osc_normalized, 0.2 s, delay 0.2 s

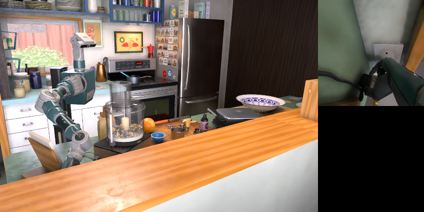R 294 -852 34, -58 -43 -69, 60 -80 -1, 22, tips 15 21 124, 15 71 125, 6 45 62, -10 43 56, -22 42 51. Base. Camera 752 -1623 612, -10 96 -27, 99 10 1

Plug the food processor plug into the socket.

[0.000, 0.000, 0.000, 0.000, 0.000, 0.000, 0.86, 0.000, 0.000, 0.000, 0.000, 0.000, 0.000, 0.000, 0.000, 0.000, 0.000, 0.000, 0.000, 0.000, 0.000, 0.000, 0.000, 0.000, 0.000]
